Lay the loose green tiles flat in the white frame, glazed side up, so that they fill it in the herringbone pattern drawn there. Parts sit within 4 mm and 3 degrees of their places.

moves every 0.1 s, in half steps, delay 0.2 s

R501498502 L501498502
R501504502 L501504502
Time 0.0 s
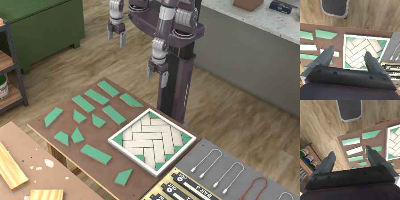C541 R469766674500600501569501428094e483653712 L526783611500600501569500428094e539662636

R501518502e500518500 L499516503e500518500
R499534503e500536500 L499534503e501536502
R499546503e500546500 L501546502e499548498
R500552504e497548495 L501550502e497550495
R502548503e498546497 L502546503e498546497
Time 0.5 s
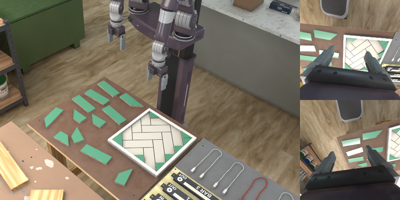C541 R469772674500600501569501428094e483657711 L526789610500600501569500428094e539666636

R502540503e500542500 L500542504e500542500
R501530502e504538507 L500532504e503536505
R501516502e503524510 L501514502e505522509
L501502502
hold
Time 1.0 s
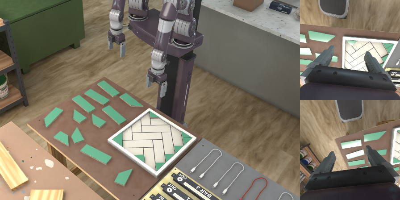C541 R469783674500600501569501428094e483668711 L526800611500600501569500428094e539678635

hold
R499500503
hold
B507497499
B520492498
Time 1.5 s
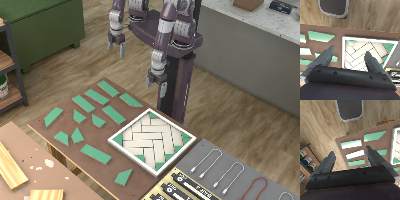C541 R469783674500600501569501428094e483670712 L526800610500600501569500428094e539679636

B534487496
B544483495
B547482495
B542484496
B529488497
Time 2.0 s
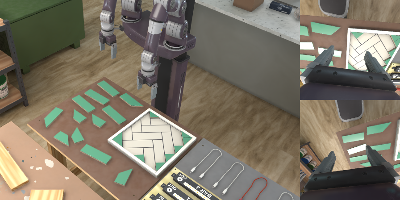C541 R453783669500600501568501427094e471670707 L510800605500600501568500427094e526679631

B513494498
hold
hold
hold
hold
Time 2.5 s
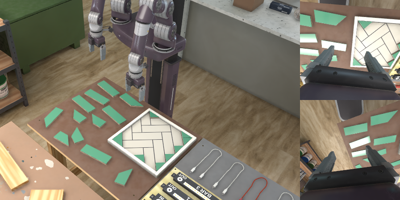C541 R443783666500600501568501427094e458669703 L499799601500600500567500426094e513678626

hold
hold
hold
hold
hold
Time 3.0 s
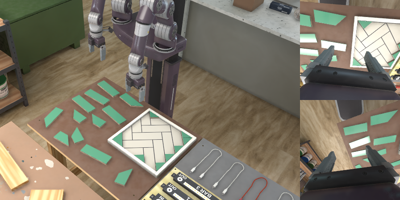C541 R442783665501600501568501427094e458670703 L498800601500600501567500426094e513679626

hold
R482502509 L484506501500492500500
R463504520 L468512501500480500472
R439506535 L450522503500466500500
R421508546 L431528502500456500500
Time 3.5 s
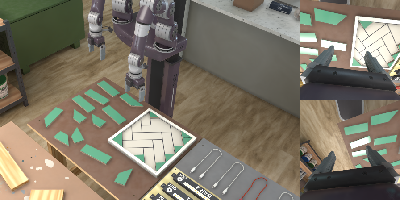C541 R440784667500600501568501427094e457670703 L497801600500600501571500429093e512680626

R407512562 L414536501498446501500
R401514575 L402542501498438501500
R408514587 L398546502498434501500
R420514596499500503500 L398544502499434503500
R435514608 L400544501499434503500
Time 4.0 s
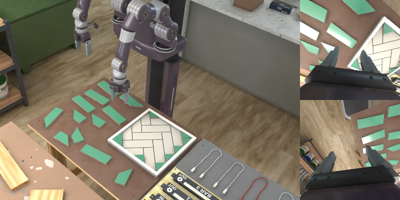C541 R418787681502600500568499427094e446671708 L476810600501600500595499469066e498689624

R447514620 L398544499499434503500
R461514632 L398544499499434503500
R474514638504500502500 L398546499499434503500
R485512632 L397546500499434503500
R494510612504500502500 L401544500499436503500
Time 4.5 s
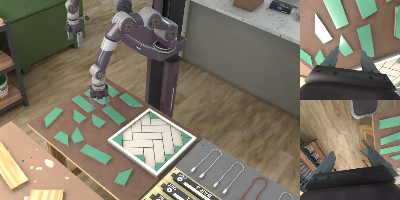C541 R404791711501600499568498427094e435672721 L449822599501600501596499528066e481706624

R497506584 L412540498499442503500
R500502554 L425534497499450503500
R503500528 L447524497499464503500
R505500511 L467514499499478503500
L483506499499488503500
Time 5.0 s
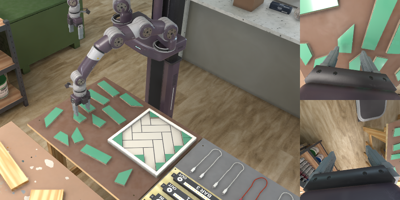C541 R402793733500600499568499427094e432673735 L425833599501600501569499572066e470729626

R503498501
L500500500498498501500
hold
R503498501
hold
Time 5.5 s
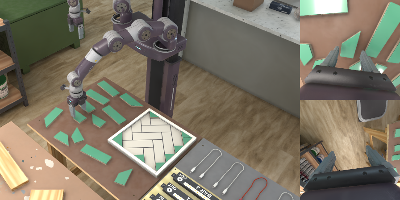C541 R402793734500600500568500427094e432673735 L422835599501600500563499578066e469735627

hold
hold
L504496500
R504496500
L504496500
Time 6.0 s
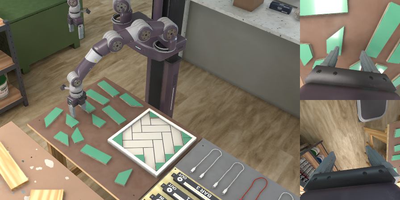C541 R402793734500600500568500427094e432673735 L422835599501600500563500578066e469735627

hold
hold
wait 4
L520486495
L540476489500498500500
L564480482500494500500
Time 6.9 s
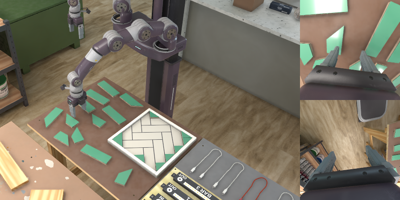C541 R402793734500600500568500427094e432673735 L422835599501600500563500578066e469734627

L583494475500492500500
L591508472502492499500
L588518474502494499500
L567520480502496499500
R503498501 L544514487500496500500
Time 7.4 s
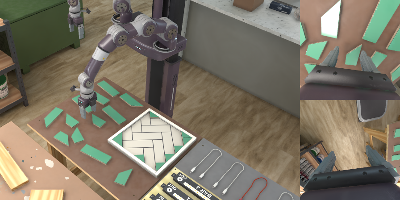C541 R402793734500600500568500427094e432673735 L439832594500600500559500580066e475723622

L523508495
L511500498
hold
hold
hold
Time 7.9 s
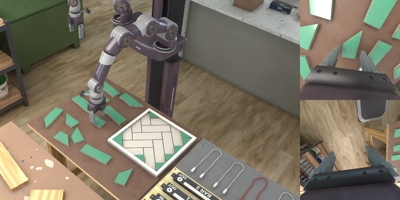C541 R402793734500600500568500427094e432673735 L449836591500600501557499582066e480722618

hold
hold
L501500502
hold
hold
L500498500
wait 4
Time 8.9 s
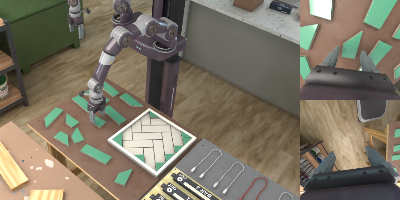C541 R402793734500600500568500427094e432673735 L449836591500600501557499582066e480722618

hold
L503508501
L503520501
L503526501
L503524501
L503518501
L501510502
hold
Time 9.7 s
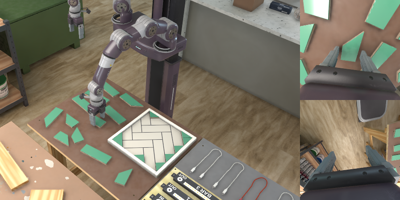C541 R402793734500600500568500427094e432673735 L449841591501600501557499582066e479727617

L503500501
L503498501500500500481
hold
hold
hold
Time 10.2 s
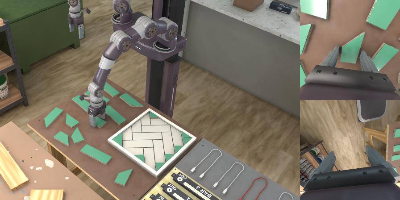C541 R402793734500600500568500427094e432673735 L449842591500600501557499582061e479728617

hold
L503498501500500500494
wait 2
L503488501
L504474500
L517458501500506500500
L537450503500514500500
L562450506500524500500
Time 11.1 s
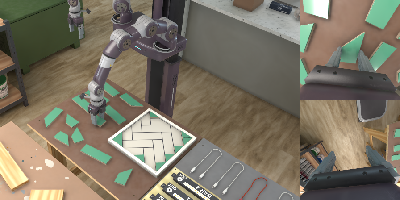C541 R402793734500600500568500427094e432673735 L449839591500600500558499582051e479726617

L586456506500532500500
L605472506502538499500
L619488507501544497500
L625498508501548497500
L626500510500548500500
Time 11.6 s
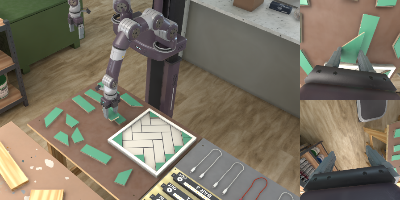C541 R402793734500600500568500427094e432673735 L470829592500600500577500563051e489710616

L626504510500548500500
L626506510501548497500
L613514508501542497500
L596522507500536500500
L568522508500526500500
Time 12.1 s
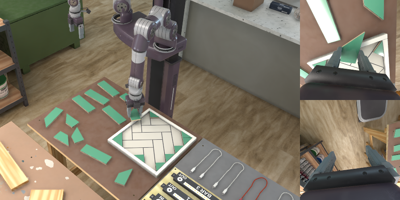C541 R402793734500600500568500427094e432673735 L502830595500600501597500525051e506705609

Re498500501 L545516505500518500500e533516496
L523508503e520510502
Re500500500 L511502503500504500500e509504506
hold
hold
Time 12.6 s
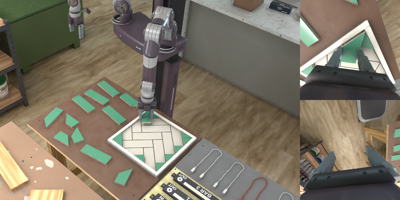C541 R402793733500600500568500427094e432673735 L514834596500600501600500508051e518708606

hold
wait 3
L498500501
L497504502
L498506501
L501508502
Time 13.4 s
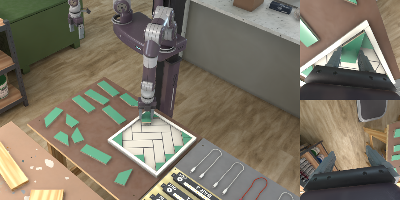C541 R402793733500600500568500427094e432673735 L514835596500600501600500507051e518709606

Re498500501 L501508502e501512506
L502506503e501510506
Re498500501 L502502503e501506506
L501502506
hold
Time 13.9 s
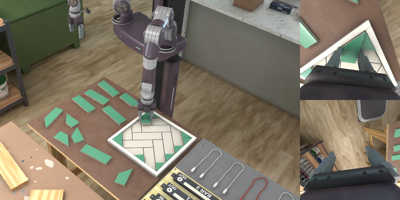C541 R402793733500600500568500427094e432673735 L514837596500600501600500507051e518711607

hold
hold
L503498501500500500510
L503498501500500500504
hold
hold
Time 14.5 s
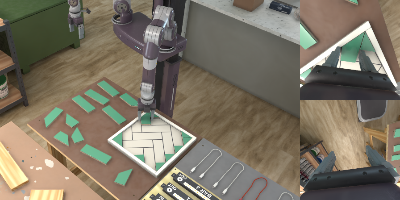C541 R402793733500600500568500427094e432673735 L514838596500600501600500507061e518712607

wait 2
L501488502
L500476504500500500511
L498466508500508500500
L496466512500520500500
L491478520500532500500
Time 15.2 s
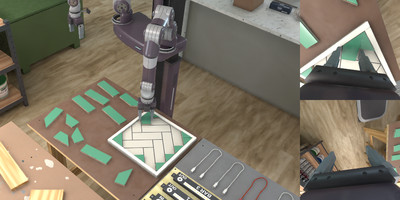C541 R402793733500600500568500427094e432673735 L514835597500600501600500507060e518709608

Re498500501 L486492527500544500500e486494520
Re497500502 L480500533500556500500e486500530
Re497500502 L478500537500562500500e484502535
Re497500502 L480498540500566500500e485500537
Re497500502 L481498542501566502500e488500538
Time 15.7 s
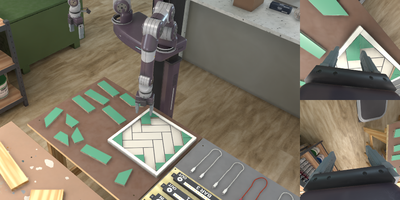C541 R402793733500600500568500427094e432672735 L511831602501600501597500474066e515705613

L480498540501566502500e482498528
L480500540500566500500e474496516
Re494498499 L479500539500566500500e469496510
L477500540500564500500e471498518
L477498540500564500500
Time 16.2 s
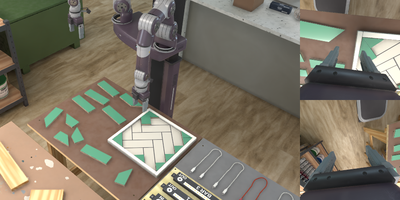C541 R402793734500600500568500427094e430672735 L505831612501600500565500424066e510705621

L481498542500566500500
L481500542500566500500
L480500540501564502500
L480500540501566502500
L479500539501566502500
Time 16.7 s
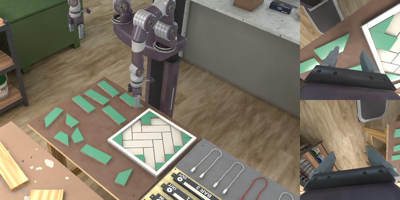C541 R402793734500600500568500427094e431672735 L499831622501600500509500400066e505705630

L481500538500564500500
L482502539500564500500
L483510537501558502500
L486520530501548502500
L490520522500534500500
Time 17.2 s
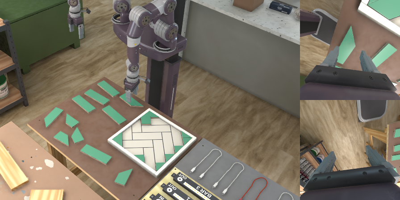C541 R402793734500600500568500427094e431672735 L493831633501600500451500413066e500705639

L496514512500522500500
L499508506501512502500
hold
hold
hold
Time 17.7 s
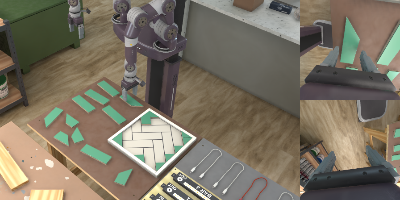C541 R402793734500600500568500427094e431672735 L491835638501600500428501431066e498709642

L501498502
hold
hold
hold
L504510500
L506520501
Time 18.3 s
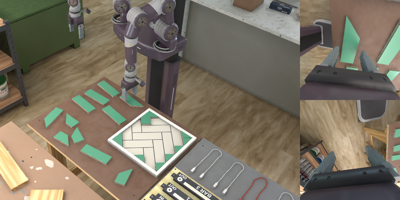C541 R402793734500600500568500427094e431672735 L491835638500600500428500431066e498709642

L504524502
L504522502
L503518501
L503512501
hold
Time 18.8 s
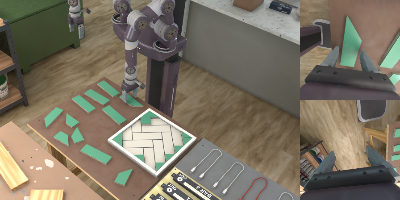C541 R402793734500600500568500427094e431672735 L491840638500600500428501431066e498714643

hold
hold
L500498500500500500481
hold
hold
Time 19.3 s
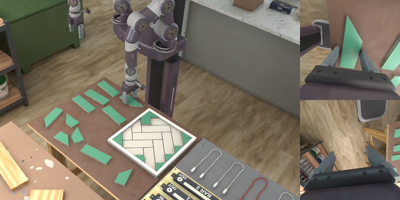C541 R402793734500600500568500427094e431672735 L491842638500600500428500431063e498715643

hold
L503500501500500500494
hold
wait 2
L503488501
L503474498
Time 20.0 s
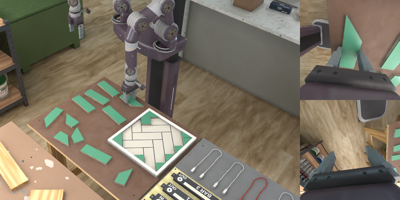C541 R402793734500600500568500427094e431672735 L491842638500600500428500431051e498715643

Re510504501 L510460489500492500500
L521452480500480500500
L534450467500466500500
L544456454500456500500
L554474443499446498500
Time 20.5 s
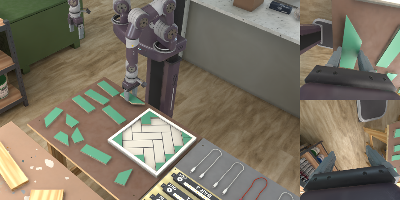C541 R402793734500600500568500427094e432673735 L493835636500600500433500426051e500708641

L559490436499436498500
L563498431499432498500
L565498430499432498500
L563498431499434498500
L563498431499434498500
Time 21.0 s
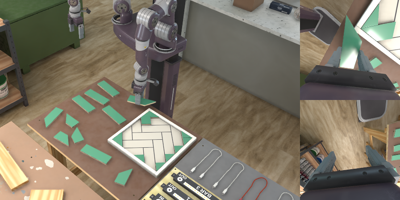C541 R402793734500600500568500427094e432673735 L506829622500600501477501403051e511702628

L565498430499432498500
L565496430499432498500
L563496431500432500500
L561498432500434500500
Re498500501 L556498438499442498500e546502453
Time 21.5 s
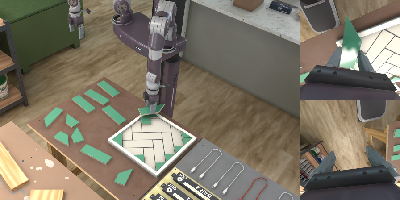C541 R402793733500600500568500427094e432673735 L523829604500600501536501407051e524702611

Re502500499 L548496445497450499500e541500460
L544496449497454499500
L549498446500448500500
L555498440500440500500
L560500437498436501500
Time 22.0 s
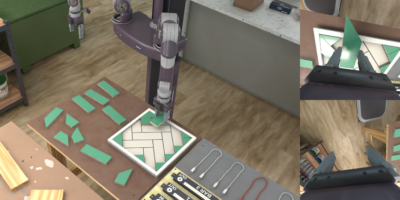C541 R402793733500600500568500427094e432673735 L536829589500600501577500437051e536702598

L562504436497436499500
L556512442499442498500
L548520452499450498500
L536520464497462499500
L521514477497476499500
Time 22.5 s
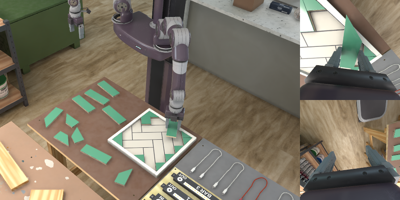C541 R402793733500600500568500427094e432673735 L551831573500600501599501487051e547708596

L510506489500488500500
L505500497
L501498502
hold
hold
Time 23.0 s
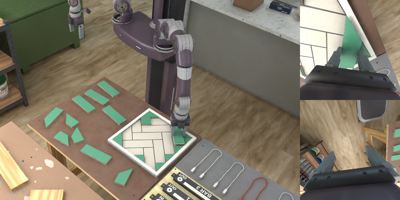C541 R402793733500600500568500427094e432673735 L557834566500600501600500508051e551713594

hold
hold
hold
hold
L499496503
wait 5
L498498504
L496502505
L497504502499498498500
L498506501
L499506503
